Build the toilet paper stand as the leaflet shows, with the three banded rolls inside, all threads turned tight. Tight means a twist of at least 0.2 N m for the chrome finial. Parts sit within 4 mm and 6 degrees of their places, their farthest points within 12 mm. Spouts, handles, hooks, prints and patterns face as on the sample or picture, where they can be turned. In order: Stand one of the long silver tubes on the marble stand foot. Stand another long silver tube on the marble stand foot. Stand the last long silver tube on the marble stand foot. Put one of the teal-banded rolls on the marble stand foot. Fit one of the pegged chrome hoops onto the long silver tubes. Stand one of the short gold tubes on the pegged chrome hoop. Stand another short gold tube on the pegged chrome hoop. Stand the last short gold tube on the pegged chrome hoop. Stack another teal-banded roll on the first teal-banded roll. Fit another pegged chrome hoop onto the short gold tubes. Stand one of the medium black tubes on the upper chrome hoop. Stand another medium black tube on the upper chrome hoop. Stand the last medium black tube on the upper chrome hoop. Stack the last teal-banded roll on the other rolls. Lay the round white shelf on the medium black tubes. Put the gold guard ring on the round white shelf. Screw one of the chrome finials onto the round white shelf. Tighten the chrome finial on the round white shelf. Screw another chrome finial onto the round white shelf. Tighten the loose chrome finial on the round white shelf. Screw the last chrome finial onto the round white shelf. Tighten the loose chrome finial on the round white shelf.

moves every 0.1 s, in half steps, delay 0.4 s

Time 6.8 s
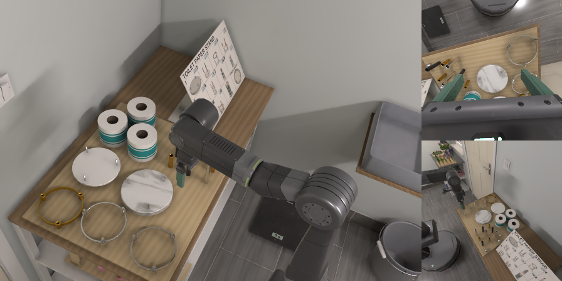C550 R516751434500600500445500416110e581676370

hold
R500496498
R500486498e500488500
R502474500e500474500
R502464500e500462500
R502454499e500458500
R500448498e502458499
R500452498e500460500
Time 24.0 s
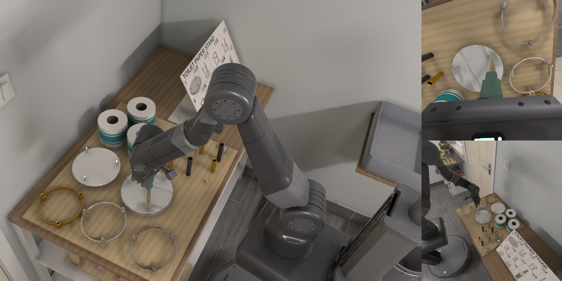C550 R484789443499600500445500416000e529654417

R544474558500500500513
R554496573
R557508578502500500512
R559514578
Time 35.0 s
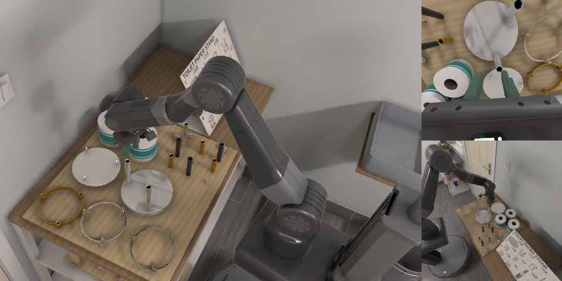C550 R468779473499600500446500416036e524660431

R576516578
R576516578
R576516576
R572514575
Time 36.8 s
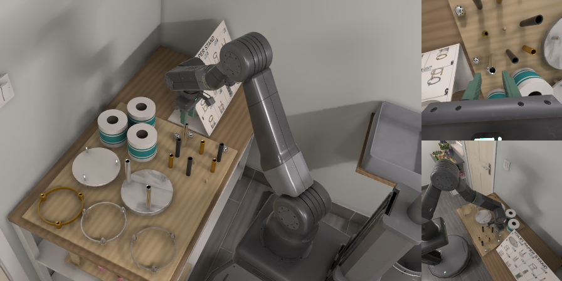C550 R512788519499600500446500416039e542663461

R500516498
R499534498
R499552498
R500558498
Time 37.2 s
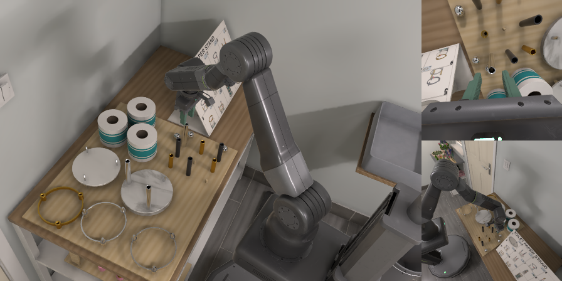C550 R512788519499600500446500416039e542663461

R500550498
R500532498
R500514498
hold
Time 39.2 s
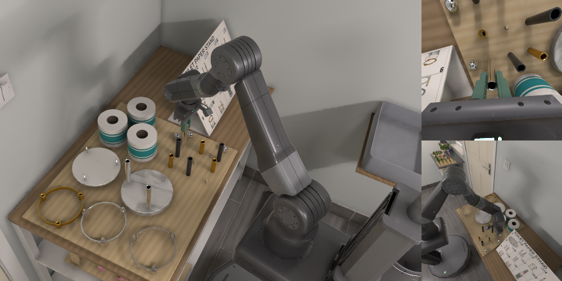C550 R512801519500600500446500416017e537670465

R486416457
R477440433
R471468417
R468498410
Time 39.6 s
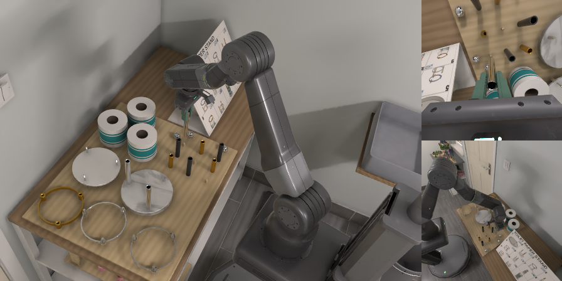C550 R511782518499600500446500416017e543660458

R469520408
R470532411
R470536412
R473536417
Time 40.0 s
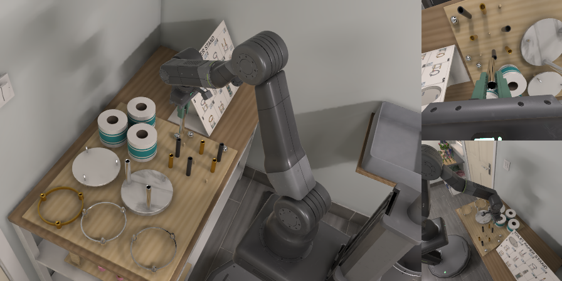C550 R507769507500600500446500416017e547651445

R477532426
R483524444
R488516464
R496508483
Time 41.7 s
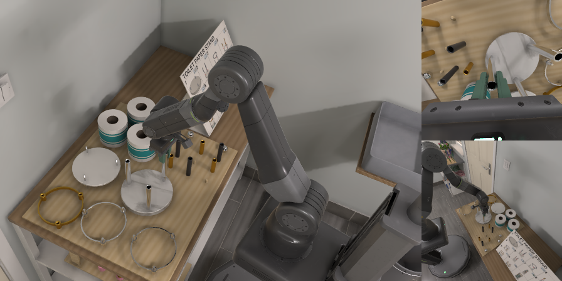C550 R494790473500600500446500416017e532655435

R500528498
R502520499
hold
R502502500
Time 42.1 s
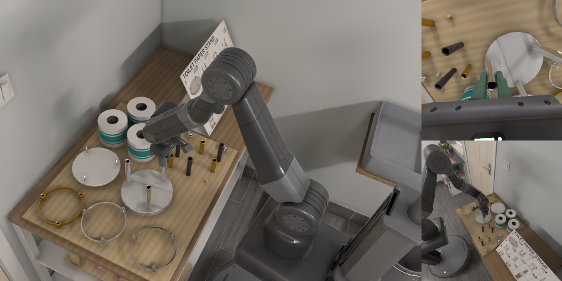C550 R495795473499600500446500416017e529658436

R502496500
hold
hold
R502496499500500500519
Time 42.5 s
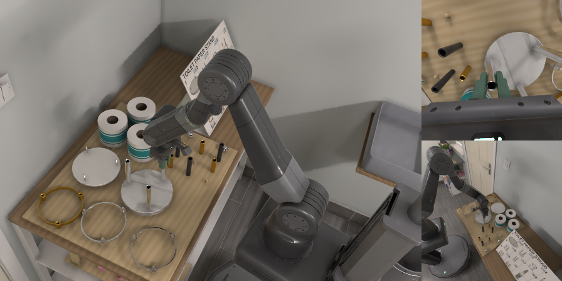C550 R495798473500600500446500416017e528660437

hold
hold
hold
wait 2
R500490500
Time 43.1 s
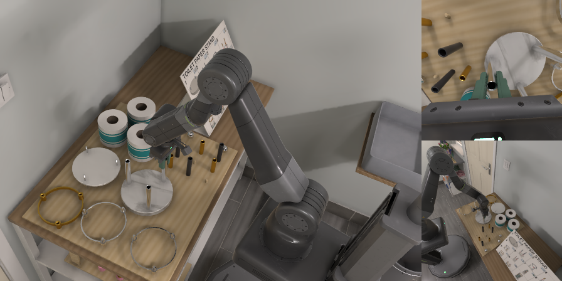C550 R495798473500600500446500416017e528660437

R500474500
R500450498
R500426500
R489426510
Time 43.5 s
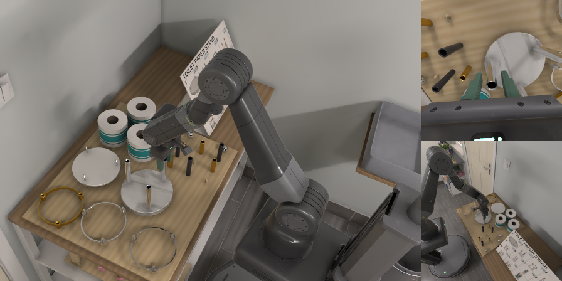C550 R495797473500600500446500416036e528659437

R469444525500498500500
R445474542500494498504
R427502556500492498500
R417520562500492500506
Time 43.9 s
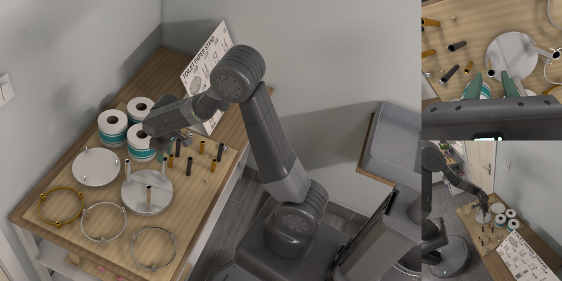C550 R494785473500600500446500416036e534654434

R417524564500494502500
R417522564501494502500
R417522564502492500503
R417522564502492500505
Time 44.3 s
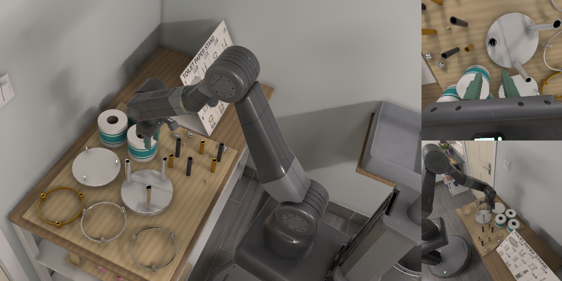C550 R481781483501600500449500414038e531657437

R417522564500492502500
R419522563500492502500
R424522560501492502500
R436516551502494500503
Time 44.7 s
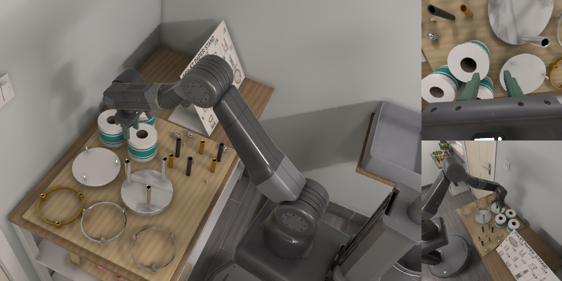C550 R464786496501600500453500412045e519672445

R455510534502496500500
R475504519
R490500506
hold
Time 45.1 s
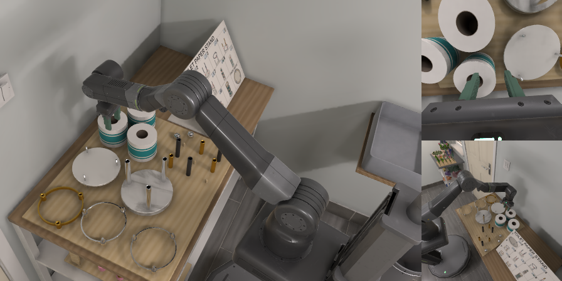C550 R446791510500600500459500409047e508692454

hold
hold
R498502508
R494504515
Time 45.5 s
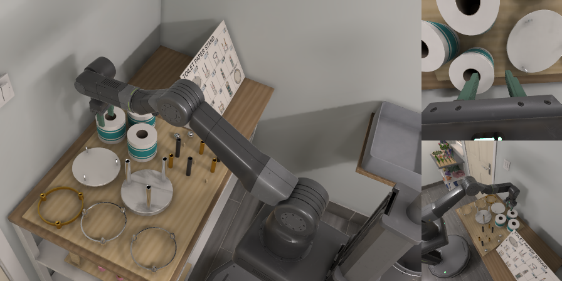C550 R439793515500600500461500408050e504703456

R492506517
R492504515
R496502509
hold
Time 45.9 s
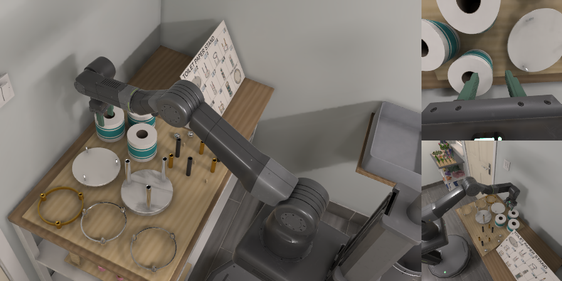C550 R439793516500600500461500408050e504704457

hold
hold
R502498500500494500500
R501500502500490500500
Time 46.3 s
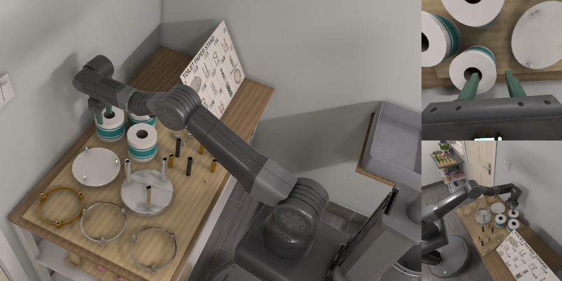C550 R437794519500600500461500408050e503710459

R501500506500484500500
R502500509500480500500
R502500509500482500500
R501500506500488502500
R502500500500494500500
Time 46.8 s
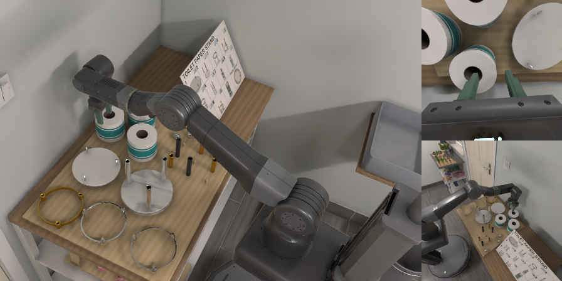C550 R437794520500600500464500407050e503711459

R502498499500498500500
hold
hold
hold
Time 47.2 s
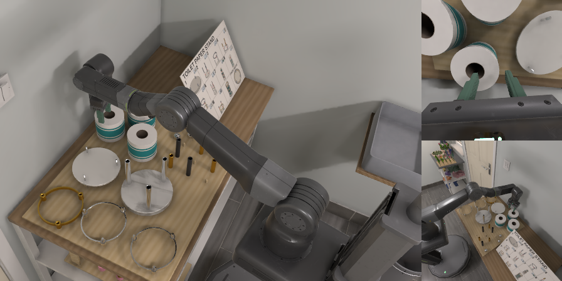C550 R437795521500600500476500403050e503713460

hold
R502514500
R502530500
R502546500
R502550499
R502544499
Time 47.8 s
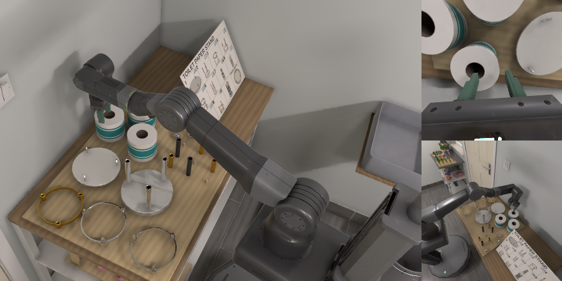C550 R437795522500600500477500403050e503713460

R500528498
R502514499
hold
hold
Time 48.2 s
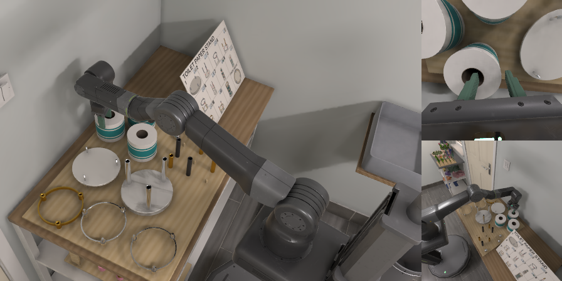C550 R437803522500600500477500403050e502719461

R502498499500500500477
hold
hold
hold
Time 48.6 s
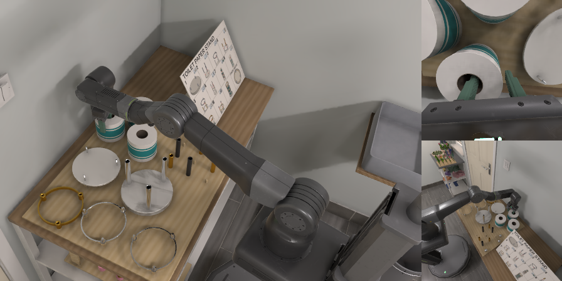C550 R437808522500600500477500403050e502722461

hold
hold
R500496498500500500493
hold
R502498499
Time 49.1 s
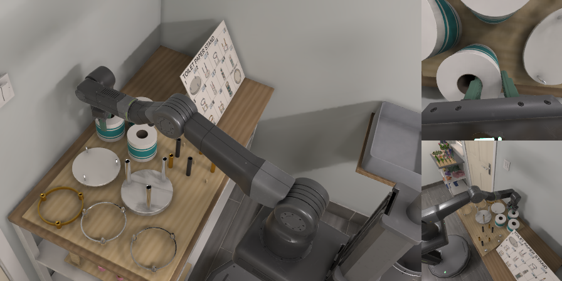C550 R437808522500600500477500403034e501722461

hold
hold
hold
hold
hold
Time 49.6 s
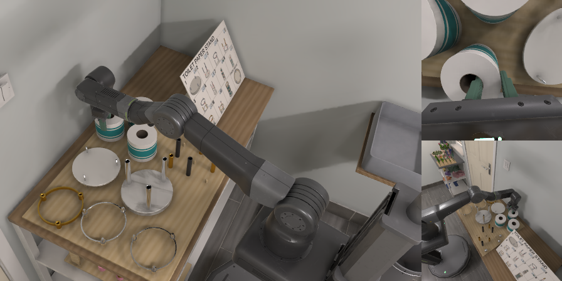C550 R437808522500600500477500403032e501722461

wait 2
R502480499
R502458499
R502430499
R504410499
R505394495
R509390488
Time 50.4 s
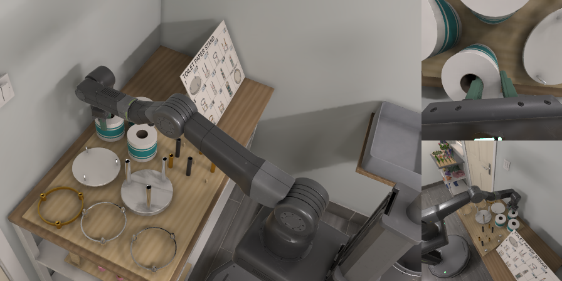C550 R437807522500600499477500403031e502721461

R515394473502502500500
R524402459
R535418441500504500500
R545438424500506500500
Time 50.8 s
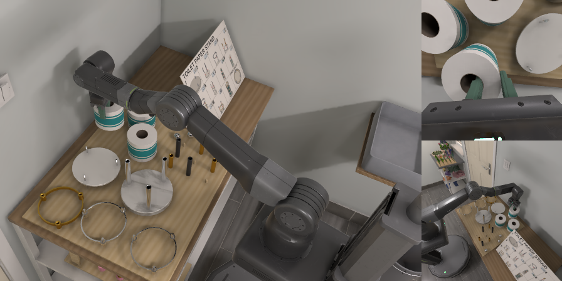C550 R437789522500600500477500403031e504710460

R552460414500506500500
R555478406498506500500
R556492404499506498500
R558498405500508498500
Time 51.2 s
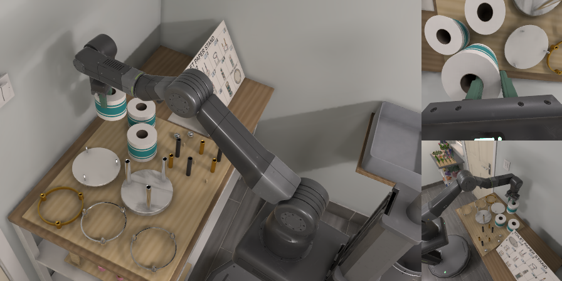C550 R442768513500600500475500403031e510688453

R558500405500508500500
R558500405500506500500
R555500406500506500500
R555500406498506500500
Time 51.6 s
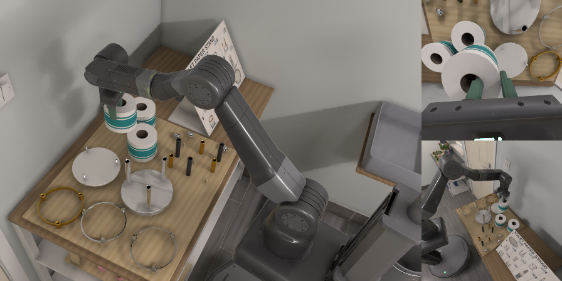C550 R454763493500600500471500404031e521667440

R555500410498506500500
R551500418500506498500
R538500437500504498500
R524500460500504500500
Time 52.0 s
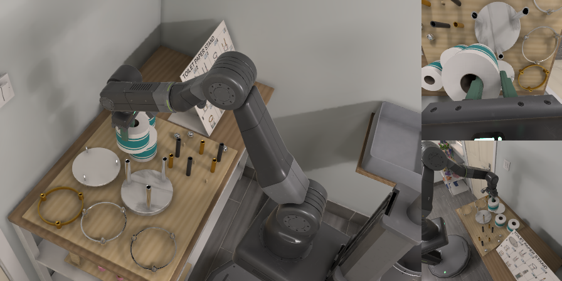C550 R466763472499600501465500406031e531654428

R512500482
hold
hold
hold
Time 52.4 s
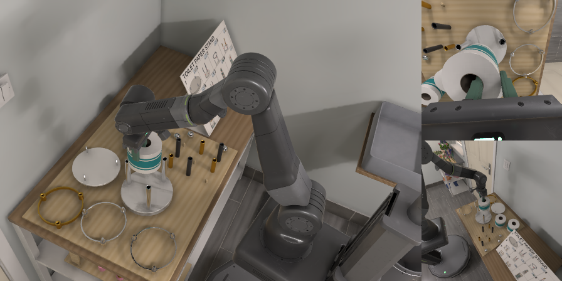C550 R476764455500600501462501408031e539647419

hold
R504510501
R504528501
R502548500
R502564500
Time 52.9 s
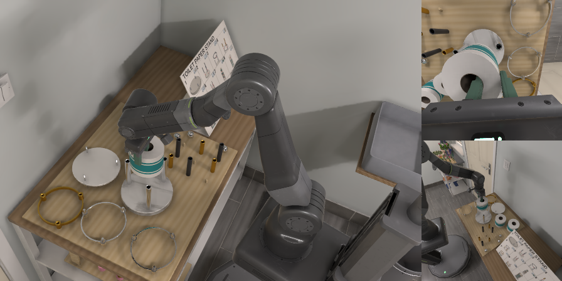C550 R477764453500600500460500408031e540646418

R502572500
R502576500
R502576499
R502574499
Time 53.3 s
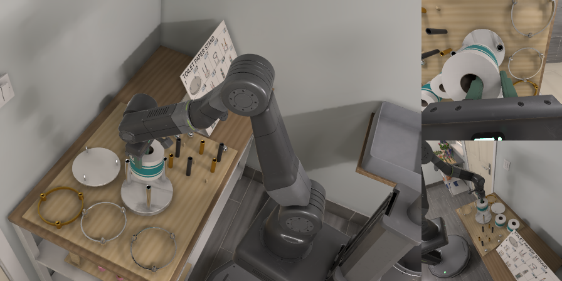C550 R477770453500600500461500408031e537649419

R502564500
R502552500
R504536499
R502524499
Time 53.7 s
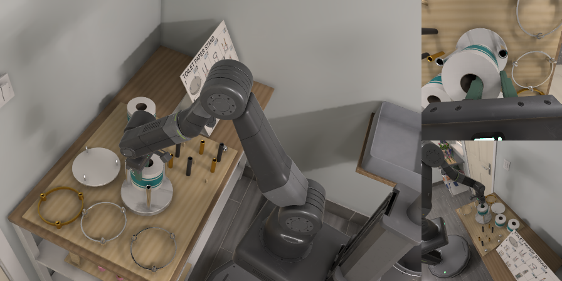C550 R477787453500600500461500408031e526656422

R502516500
R502514500
R502508500
hold
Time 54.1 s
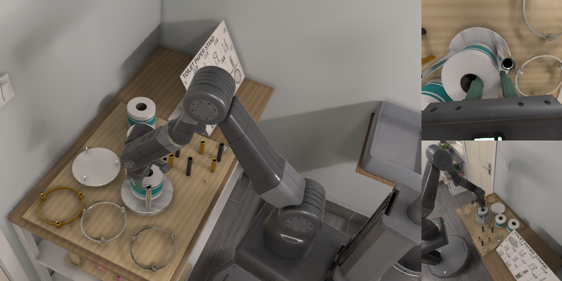C550 R477799453500600500461500408031e519663424

hold
R502500499500500500514
hold
hold
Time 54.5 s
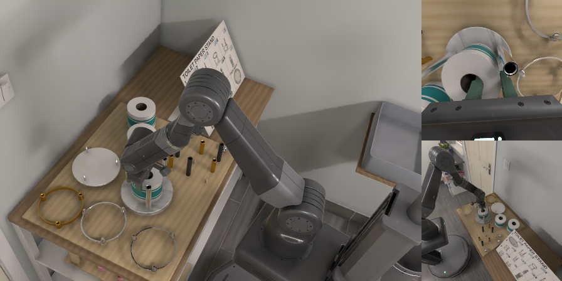C550 R477803453500600500461500408031e517665425

hold
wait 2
R502490500
R502476500
R502458500
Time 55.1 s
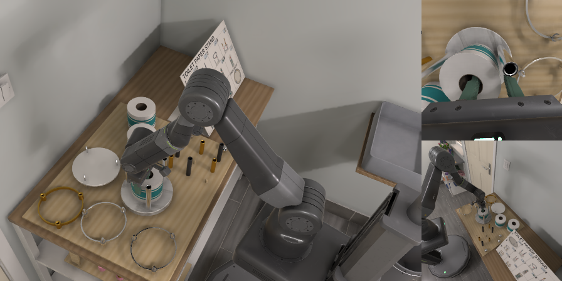C550 R477803453500600500461500408045e517665425

R502440499
R493438496500494500492
R477454492500488500500
R458474488500480500487
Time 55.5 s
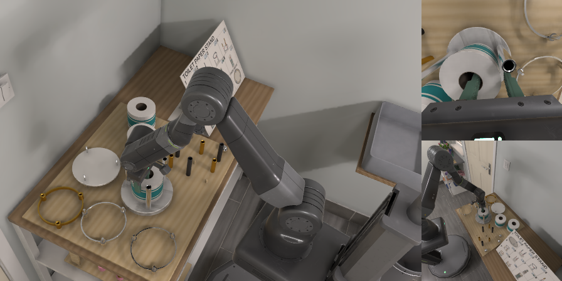C550 R477801453500600500461500408045e518664424

R442488484500472500500
R434496482500466500483
R432500482500466500500
R432506482500466500496
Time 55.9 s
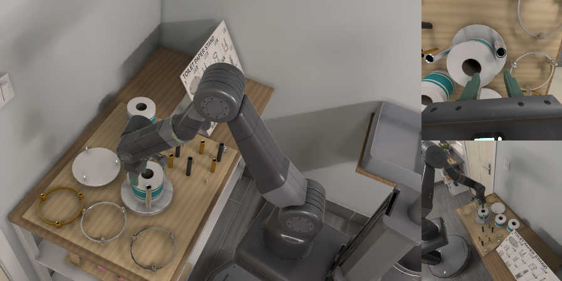C550 R474789452500600500467500406045e524658422

R433518480500466500500
R443534482500470500500
R458550488500478502500
R475552494500488502500
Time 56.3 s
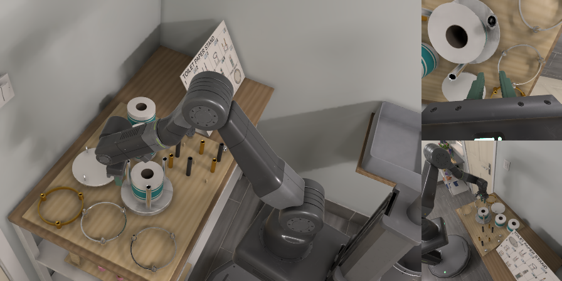C550 R459788448500600500491500400024e518662419

R490544498
R500528500500498502500
hold
R504500501500500500500
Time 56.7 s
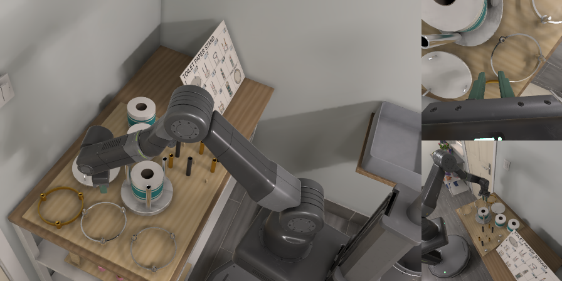C550 R447797444500600500511500401024e509672418

hold
hold
hold
R502498500
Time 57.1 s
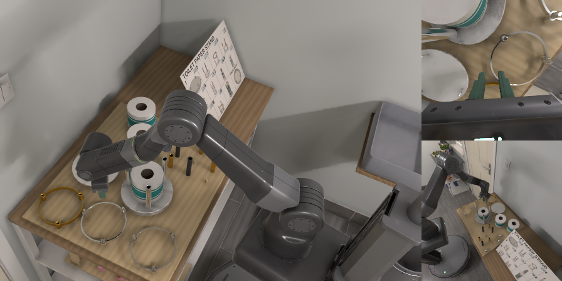C550 R446802444500600500513500401024e505676418

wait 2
R501512502
R501530502
R501552502
R501564502
R502564500
R502554500
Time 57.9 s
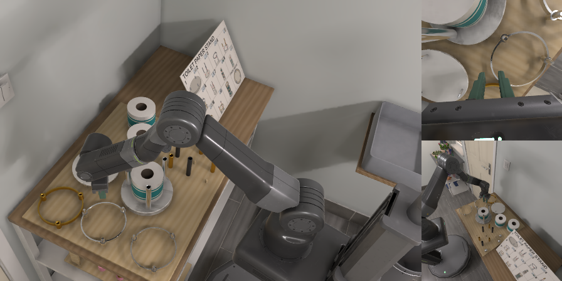C550 R446804445500600500512500401024e505677418

R502540500
R502528500
R502514500
hold
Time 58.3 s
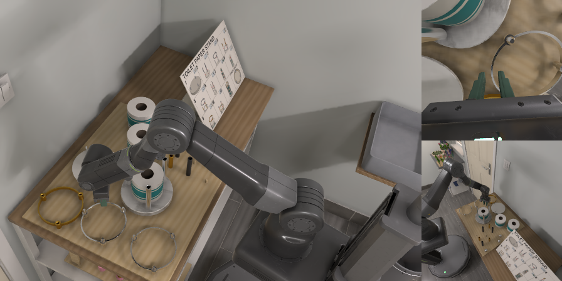C550 R446818445500600500512500401024e499686419

hold
R502498499500500500476
hold
R502498500
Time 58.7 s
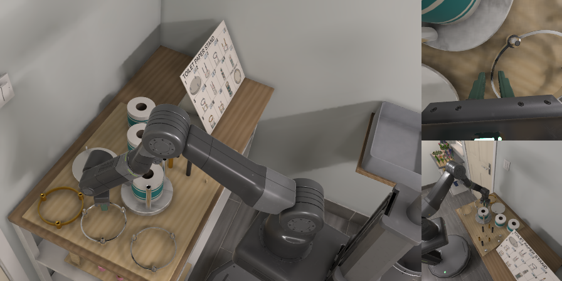C550 R446823445500600500512500401024e497691420

hold
hold
hold
hold
hold
